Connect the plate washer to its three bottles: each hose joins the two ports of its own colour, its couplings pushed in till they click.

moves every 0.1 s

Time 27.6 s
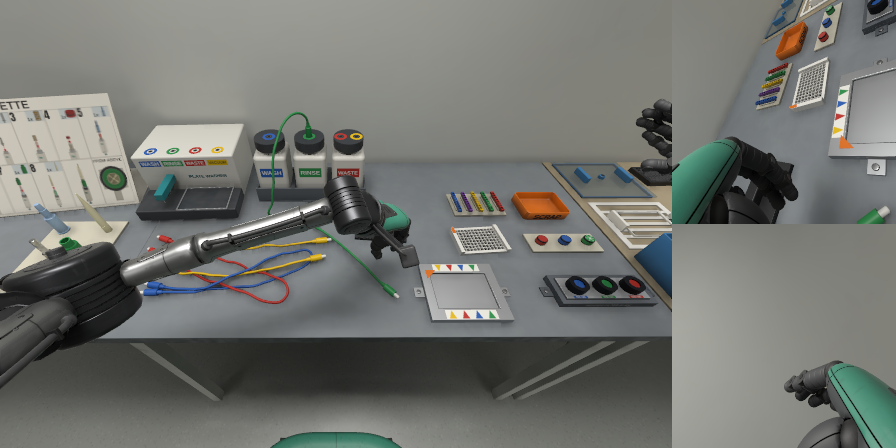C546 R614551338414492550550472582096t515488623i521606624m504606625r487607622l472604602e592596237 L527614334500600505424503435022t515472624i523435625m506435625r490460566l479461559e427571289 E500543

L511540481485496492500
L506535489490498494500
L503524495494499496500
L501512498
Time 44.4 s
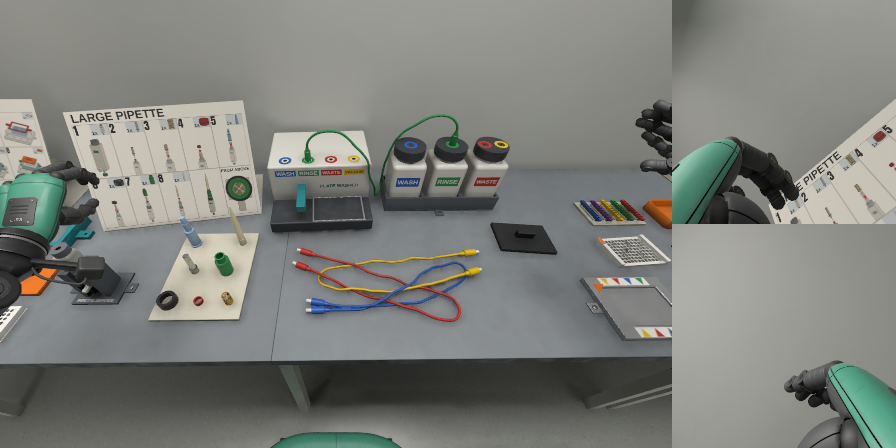C546 R614551338414492550550472582096t515488623i521606624m504606625r487607622l472604602e592596237 L391579342483556581507582444023t515472624i524435625m507434625r490459566l478460559e373518230 E500543

L485497496500497495500
hold
hold
L500500500500500500500
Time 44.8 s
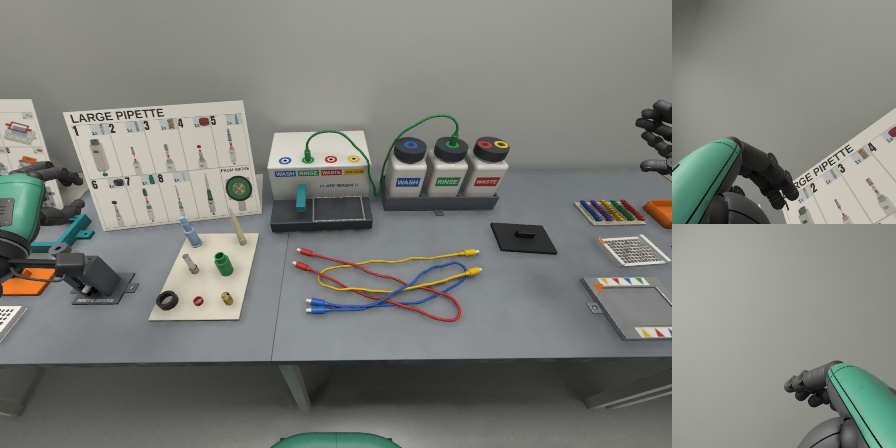C546 R614551338414492550550472582096t515488623i521606624m504606625r487607622l472604602e592596237 L387579340484557580512582444023t515472624i524435625m507434625r490459566l478460559e373516229 E500543

L500500500
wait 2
Rr500499500
Ri501500500m501500500r500480501l501492504
Ri502500500m502500500r501448487l503463506
Ri502500500r502439457l507439486
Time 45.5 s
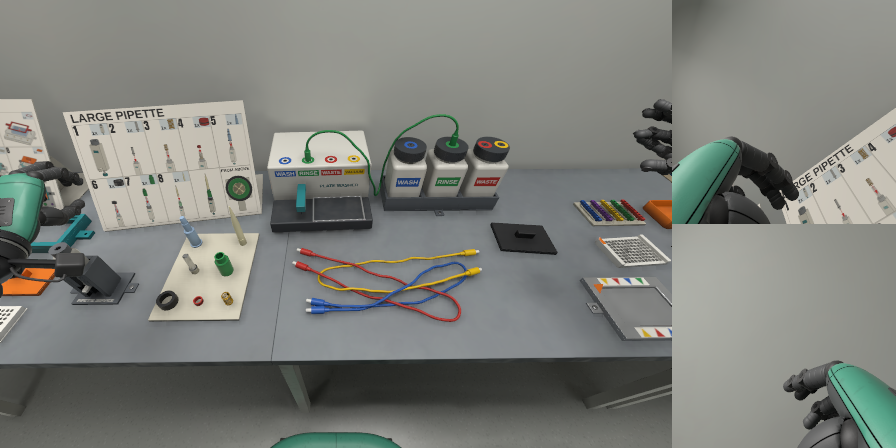C546 R614551338414492550550472582096t515488623i523605624m505606625r488565615l474577609e592596237 L387579341484557580512582444023t515472624i524435625m507434625r490459566l478460559e373516229 E500543

Rr502461448l506449460
Rr502488463l504476457
Rr501499489l500497476
Rr500500498l500500492
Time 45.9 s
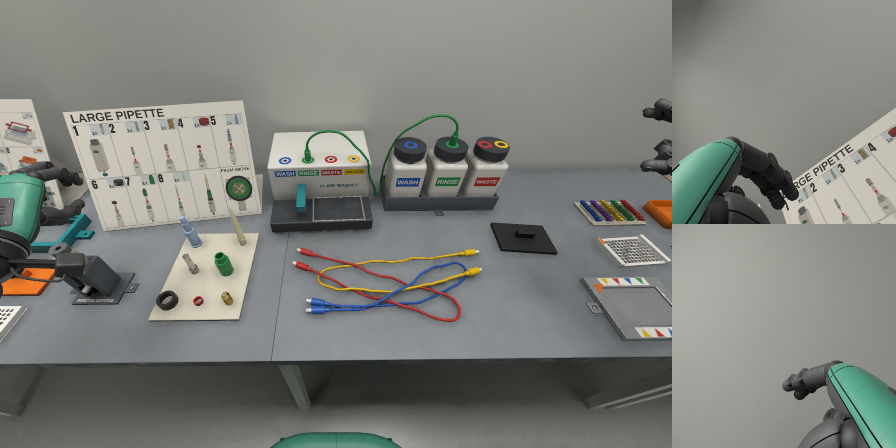C546 R614551338414492550550472582096t515488623i523606624m506606625r490540570l479539564e592596237 L387579341484557580512582444023t515472624i524435625m507434625r490459566l478460559e373516229 E500543

Rr500500498
R499499501500500501500r500500496l500500496
R498498502499499502500r500500498l500501497
R495496505499498504500r500500499l501500498
R492494508498497507500l500500499
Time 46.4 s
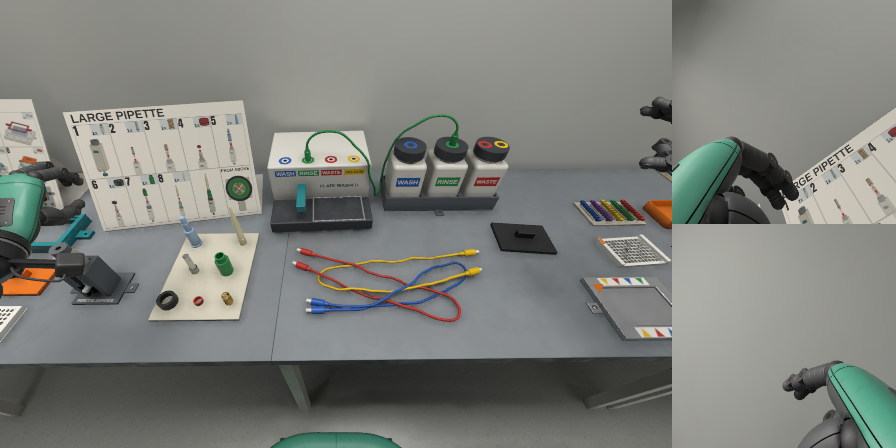C546 R613550339413490549550474583096t515488623i523606624m506606625r490540566l479539560e592596237 L387579341484557580512582444023t515472624i524435625m507434625r490459566l478460559e373516229 E500543

R488492511498495510500l500500499
R485490513497494512500
R483488516496493514500e504497507
R481486518494492517500e506496507
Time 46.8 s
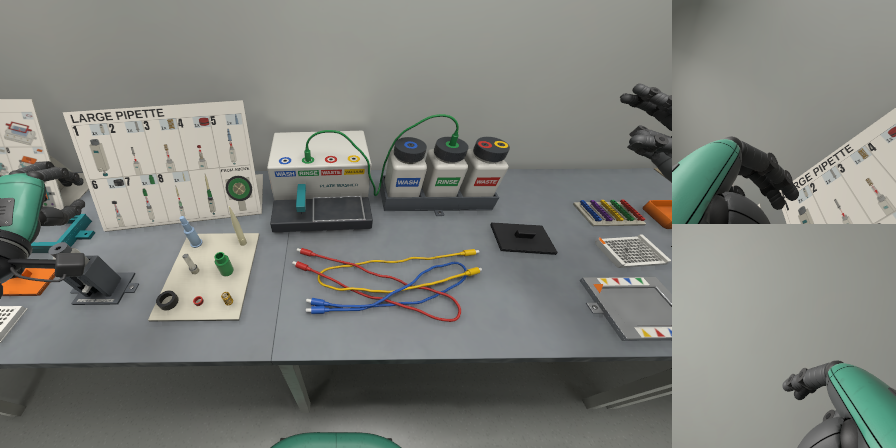C546 R607546345412477542546486588096t515488623i523606624m506606625r490540566l478539560e593595240 L387579341484557580512582444023t515472624i524435625m507434625r490459566l478460559e373516229 E500543

R478486520493490519500e504496509
R475485521492489520500e503495511
R472485522491488522500e503495512
R469486523489487524500e503494512 L500500500
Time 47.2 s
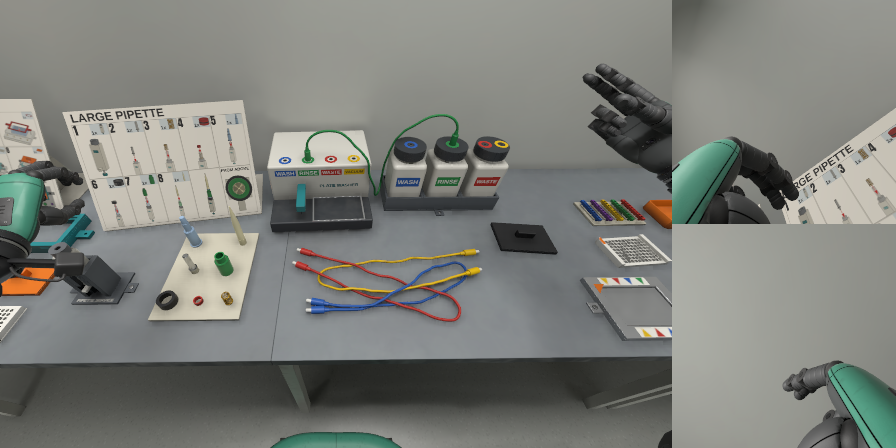C546 R596539353416456533532508594096t515488623i523606624m506606625r490540566l478539560e594593245 L387578341484557580512582444023t515472624i524435625m507434625r490459566l478460559e373516229 E500543

R467487524487486525500e504494513
R465488525485485526500e504492513
R464491525483484528500e504492514
R462493525481484529500e504491514
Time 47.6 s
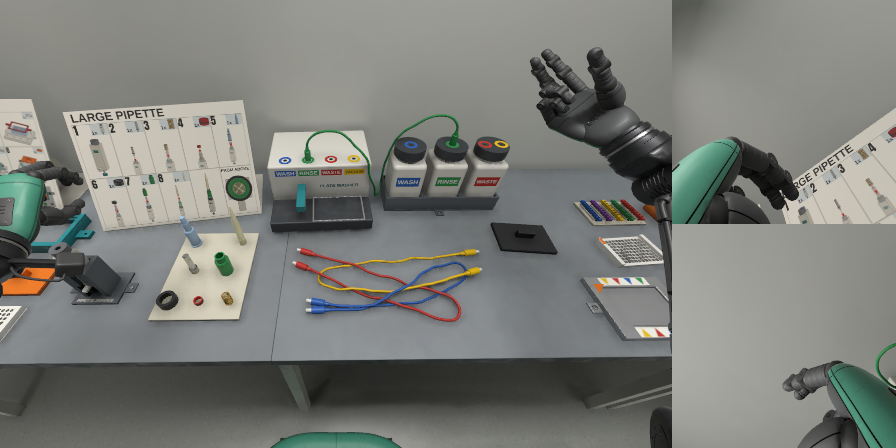C546 R582533363431433528503535594096t515488623i523606624m506606625r490540566l478539560e596590251 L387579341484557580512582444023t515472624i524435625m507434625r490459566l478460559e373516229 E500543

R460498524479484529500e505491513
R458501524477484529500e506490513
R458506523475483529500e506489514
R458512522473484530500e506488513
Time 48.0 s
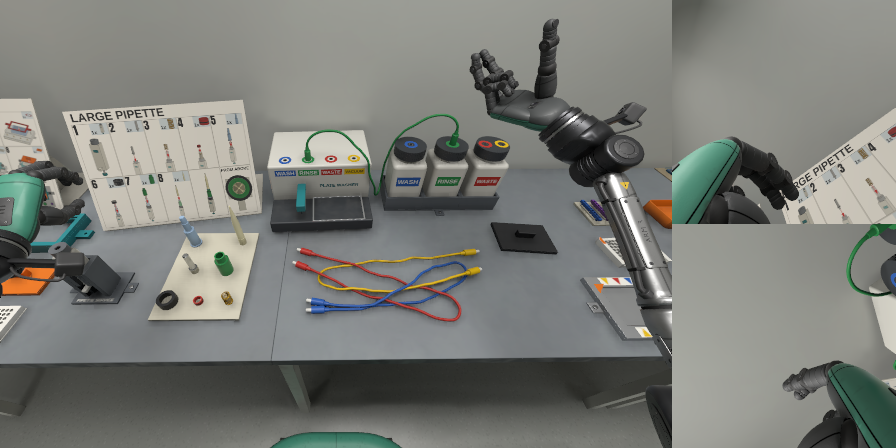C546 R566533374456419539463556574096t515488623i523606624m506606625r490540566l478539560e597586257 L387578340484557580512582444023t515472624i524435625m507434625r490459566l478460559e373516229 E500543

R458518520471485530500
R459524518469486530500
R461530515468487529500
R467527513470491527500
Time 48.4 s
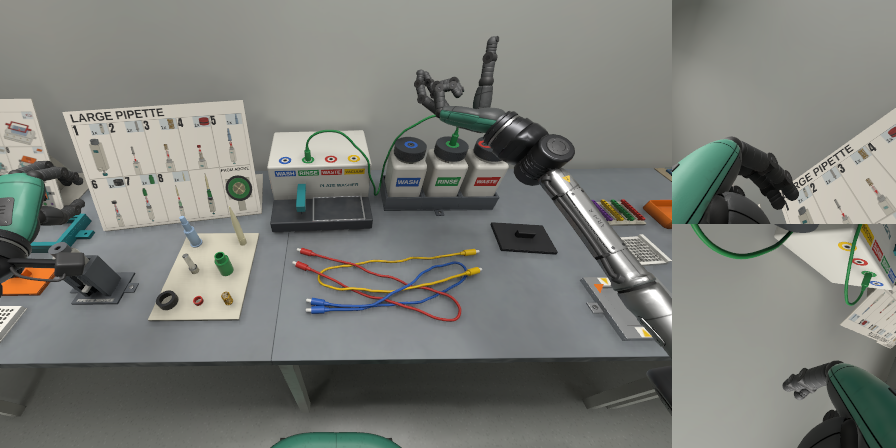C546 R550543383480428567426555538096t515488623i523606624m506606625r490540566l478539559e600581262 L387579341484557580512582444023t515472624i524435625m507434625r490459566l478460559e373516229 E500543

R474516511473496526500
R474508508474498533500
R468508505472499541500
R462512505469498548500e492488521
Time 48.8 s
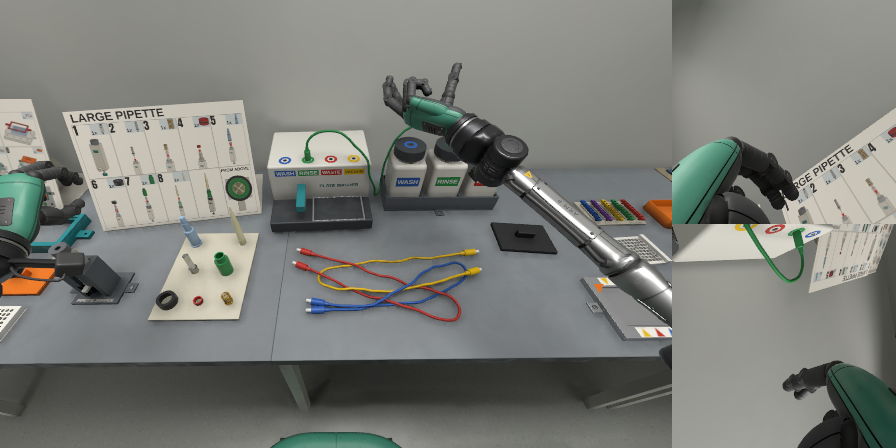C546 R539550388506456590405524518096t515488623i523606624m506606625r490540566l478539559e601574268 L387578341484557580512582444023t515472624i524435625m507434625r490459566l478460559e373516229 E500543

R459515506467499553500e486489524
R457520506465500555500e481491526
R454525502464502553500e479490526
R454529495463504549500e479488524
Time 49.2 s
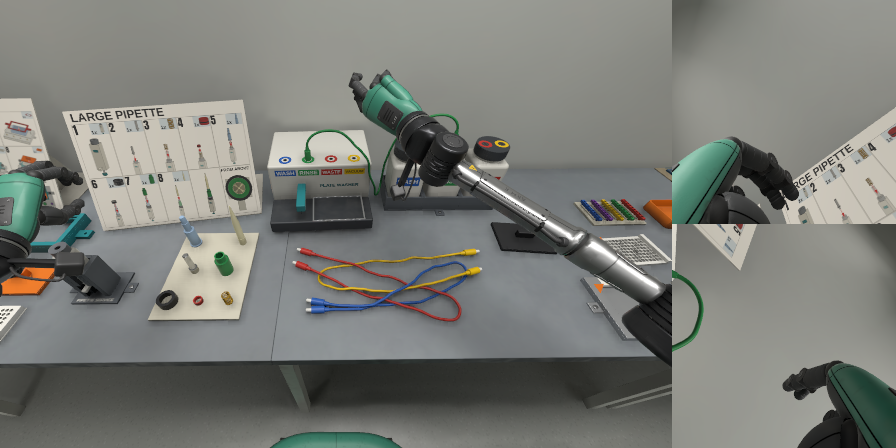C546 R521560390519515597412459524096t515488623i523606624m506606625r490540566l478539559e594570279 L387578340484557580512582444023t515472624i524435625m507434625r490459566l478460559e373516229 E500543

R454529489464506544500e479486522
R456531484466508540500e479485521
R460532480467511535500e480484520
R466531477469513530500e481484518
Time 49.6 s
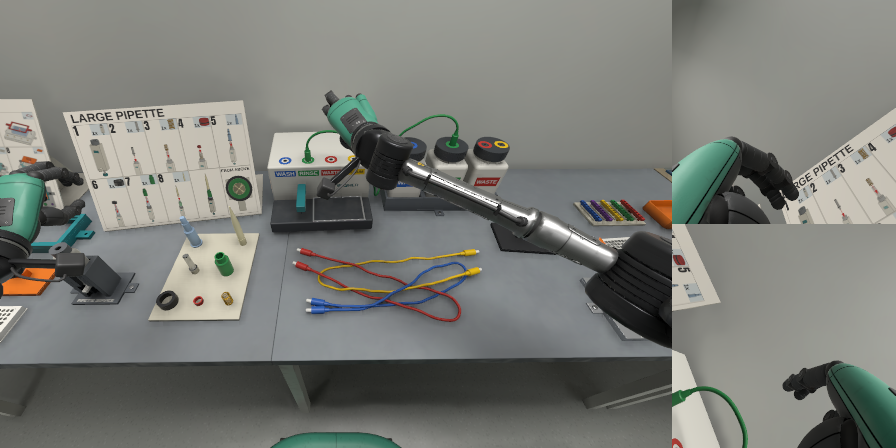C546 R503576384504567574450437560096t515488623i523606624m506606625r490540566l478539559e585564288 L387579341484557580512582444023t515472624i524435625m507434625r490459566l478460559e373516229 E500543

R471530475471515525500e481483517
R477528474474517521500e481483515
R481524476476518517500e481483514
R483519478477517514500e480483513
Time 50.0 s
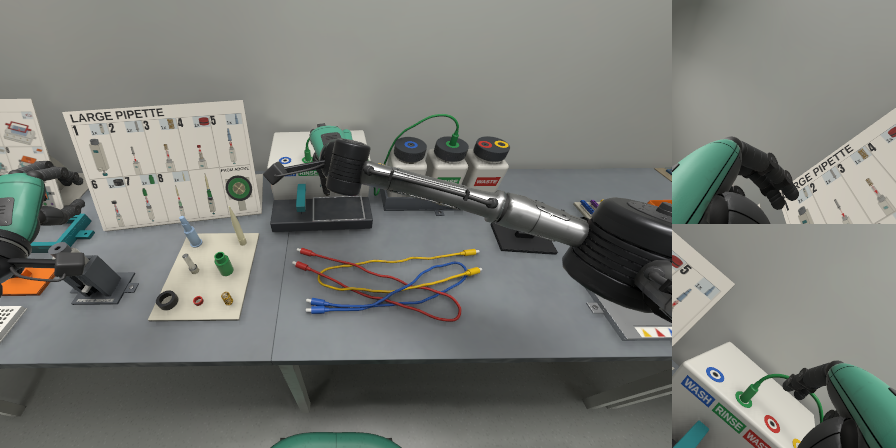C546 R492588372493589544486455588096t515488623i523606624m506606625r490540566l478539559e578558294 L387579341484557580512582444023t515472624i524435625m507434625r490459566l478460559e373516229 E500543

R485516479479516511500e480484511
R488513480481516508500e482484509
R492511480483515506500e483485508
R494508481486513504500e486487506
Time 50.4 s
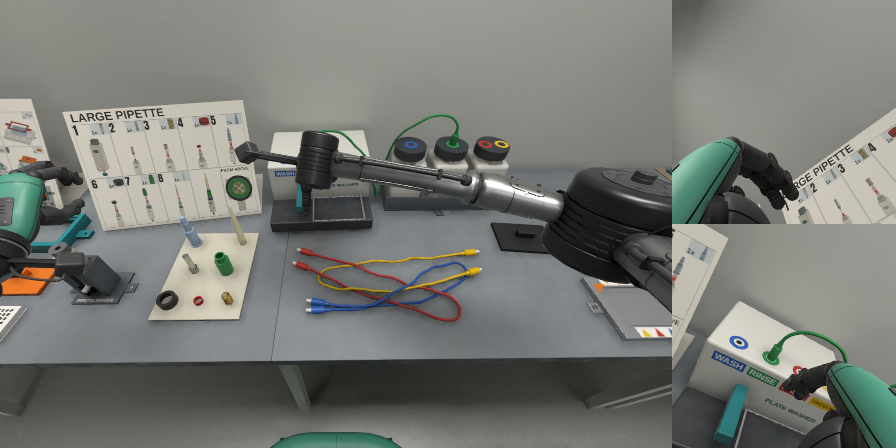C546 R487594364488597523510478597096t515488623i523606624m506606625r490540566l478539559e570551298 L387579341484557580512582444023t515472624i524435625m507434625r490459566l478460559e373516229 E500543

R495506484488512502500e487488505
R496505486490511501500e488490504
R498504488492509501500e491492503
R499502490494507501500e494493502
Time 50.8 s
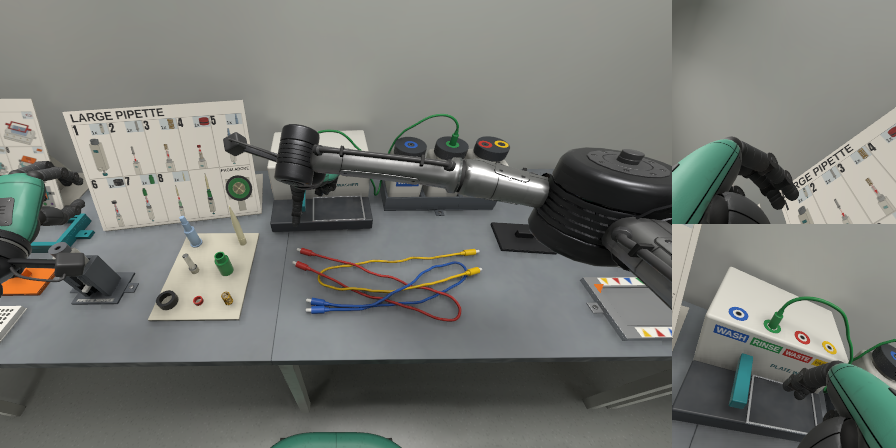C546 R485597356487599508529496596096t515488623i523606624m506606625r490540566l478539559e565547300 L387579341484557580512582444023t515472624i524435625m507434625r490459566l478460559e373516229 E500543

R500502493496505500500e495495502
R500501495498503500500e496497501
hold
hold
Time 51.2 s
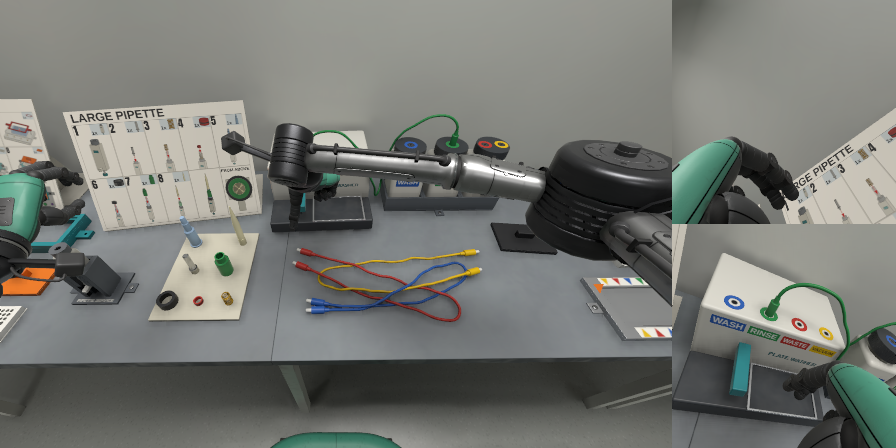C546 R485598354487599505534500594096t515488623i523606624m506606625r490540566l478539559e564546300 L387579341484557580512582444023t515472624i524435625m507434625r490459566l478460559e373516229 E500543

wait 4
R500499500
hold
R501499500
hold
hold
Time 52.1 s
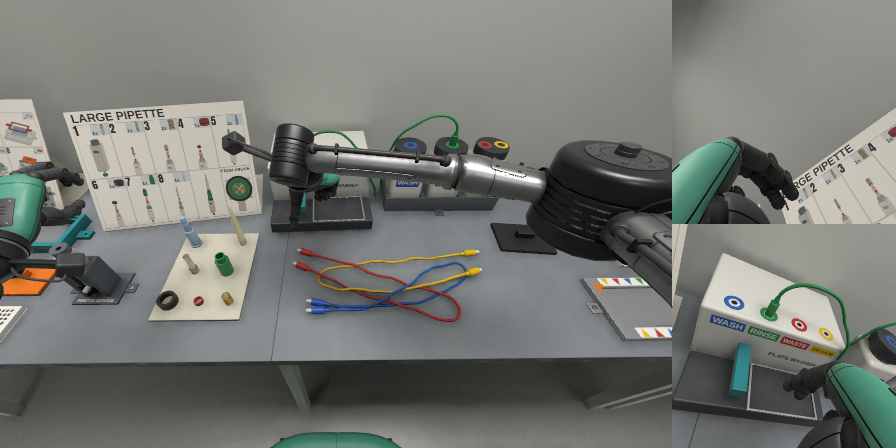C546 R485598354487599505533500594096t515488623i523606624m506606625r490540566l478539559e564546300 L387579341484557580512582444023t515472624i524435625m507434625r490459566l478460559e373516229 E500543

hold
R500508500t500504501i500493501m500496500
R500518500t500509501i500487501m500491500
R500524499t500511501i500486501m500488500
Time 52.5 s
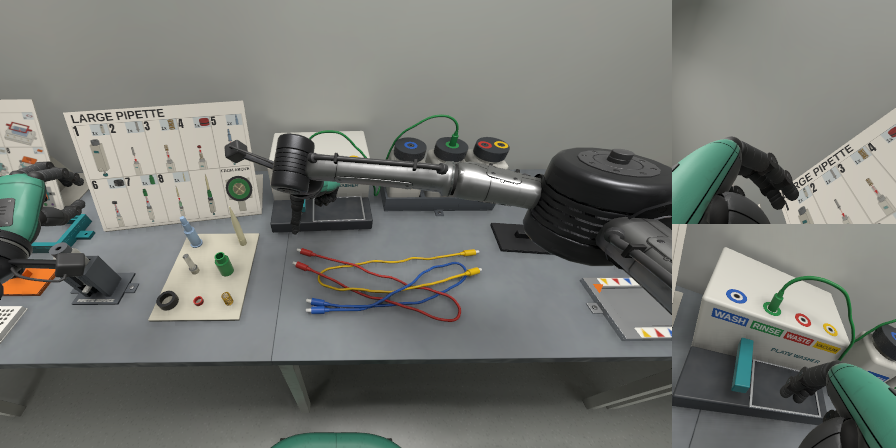C546 R485603354487599505533500594088t515495624i523595626m506600625r490540566l478539559e564548300 L387579341484557580512582444023t515472624i524435625m507434625r490459566l478460559e373516230 E500543

R500525499t500513500i501489500m500488500
R500524500500500500500t500512500i501489500m500488500
R500525500t500512500i500489500m500488500
R500524500t500513500i500489500m500488500e496508499
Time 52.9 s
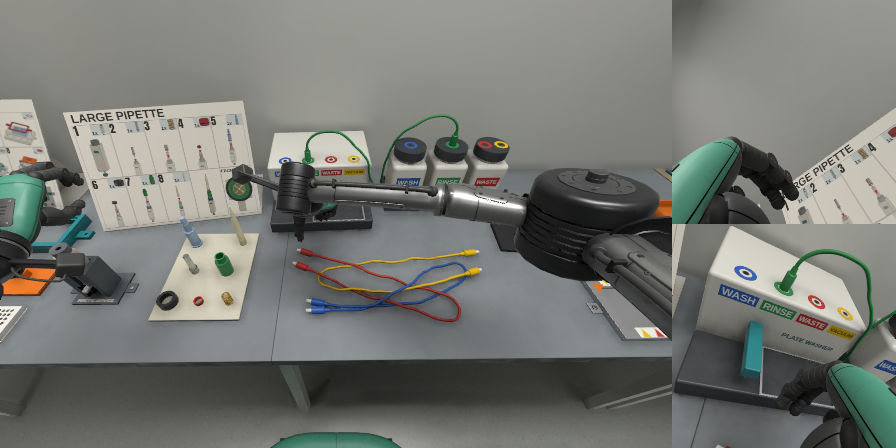C546 R485614353487599504533500594057t515510624i524580626m506584625r490540566l478539559e563553299 L387579341484557580512582444023t515472624i524435625m507434625r490459566l478460559e373516229 E500543

R501525499t500511500i500488500m500488500e496507499
R501524500t500510500i500494500m500488500
R500524500500500500500t500509500i500494500m501495500
R500522499t500502500m501495500
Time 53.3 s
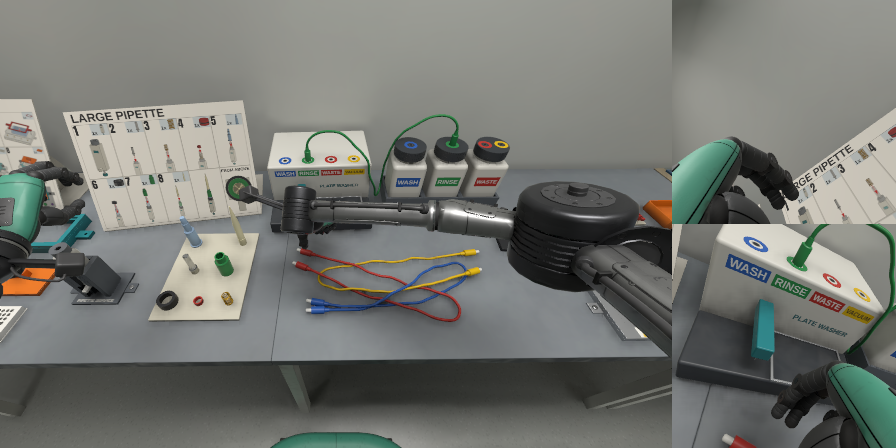C546 R485624353487599504533500594034t515523624i524570626m506572625r490540566l478539559e561556298 L387579341484557580512582444023t515472624i524435625m507434625r490459566l478460559e373516229 E500543

R500517500t500503500m500497500
R500510500t500507499i499495499m500495499r500500499
Rt500501500i500500499m500499500
Rt499500500i500501500
Rt500498500
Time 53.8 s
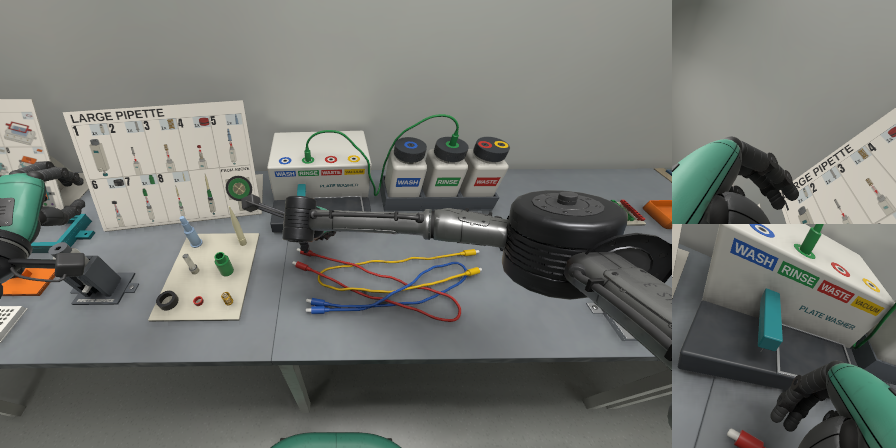C546 R485627353487599505533500594028t515525624i524568625m507568625r490540566l478539559e560559297 L387579341484557580512582444023t515472624i524435625m507434625r490459566l478460559e373516229 E500543

R500501500
R498509501499501499500
R497518501
R497522501500501499500
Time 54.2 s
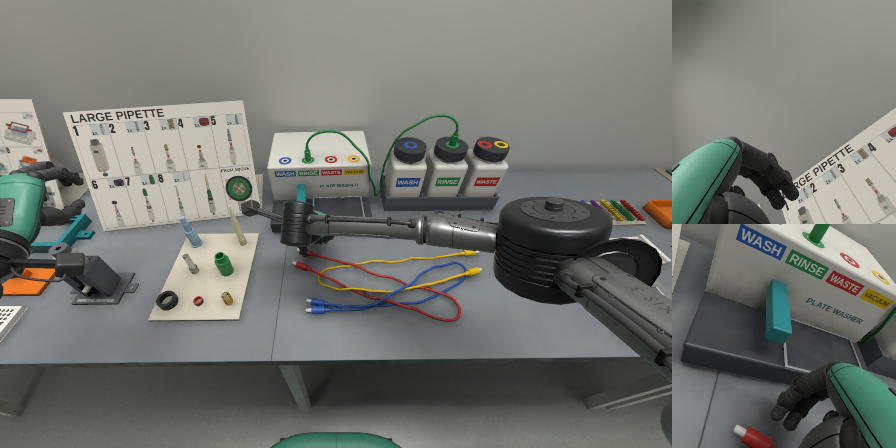C546 R484632354488599504534501594029t515525624i524569625m507569625r490540566l478539559e558560297 L387579341484557580512582444023t515472624i524435625m507434625r490459566l478460559e373516229 E500543

R499520501
R499517500e493505498
R500513500
R500508500
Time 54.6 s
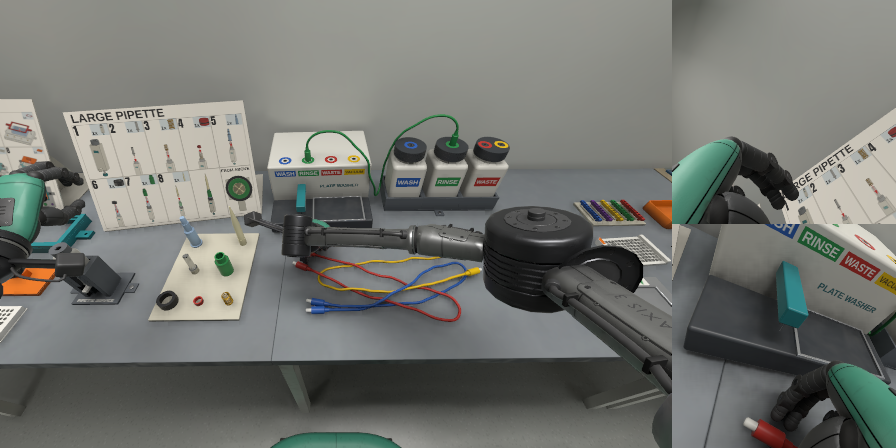C546 R484639354489599505535500594029t515525624i524569625m507568625r490540566l478539559e555563296 L387579341484557580512582444023t515472624i524435625m507434625r490459566l478460559e373516230 E500543

R500504499
hold
Rm500502501
Rt500502500i500497500m500499501
Rt500504500i500495500m500497501
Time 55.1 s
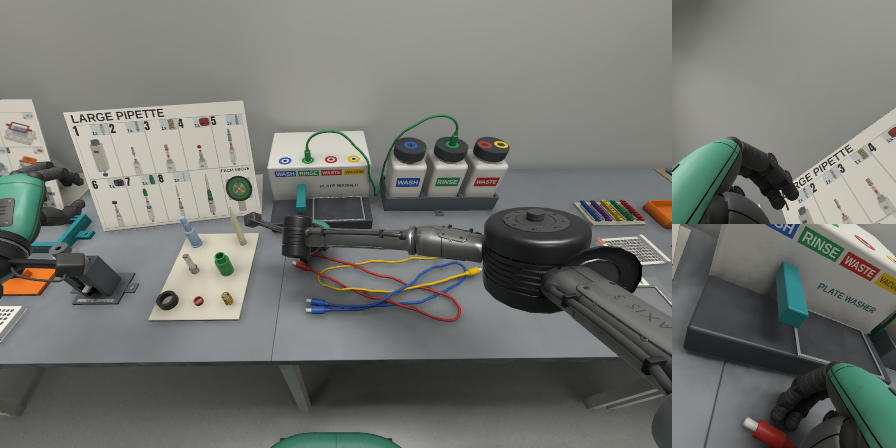C546 R484639354489599505535499594027t515525624i524567625m507568624r490540566l478539559e555563296 L387579341484557580512582444023t515472624i524435625m507434625r490459566l478460559e373516230 E500543

Ri500495500
Rt500504501i500495500m500496501
Ri500495500m500496501
Rt500504500i500495500m500496501
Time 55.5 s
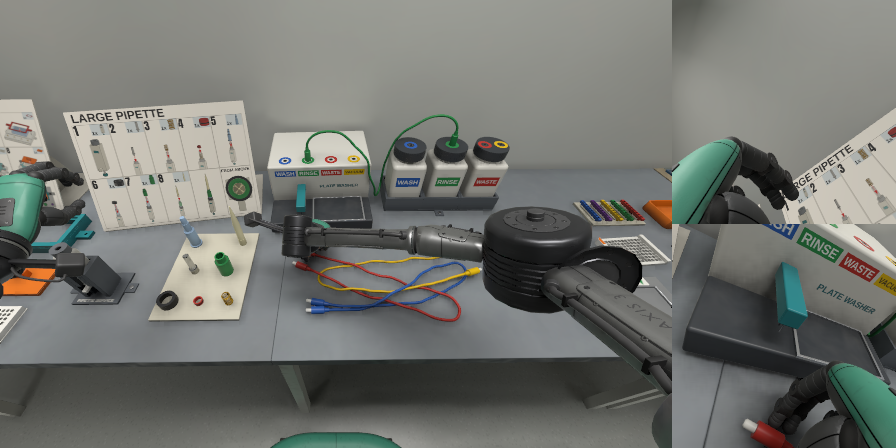C546 R484638354489599505535499594018t515530625i524561626m507564625r490540566l478539559e555563296 L387579341484557580512582444023t515472624i524435625m507434625r490459566l478460559e373516230 E500543

Rt500506500i500494500m500495501
Rt500506500i500494500m500495500
Rt500500499i500499500m499495500
Rm499495500
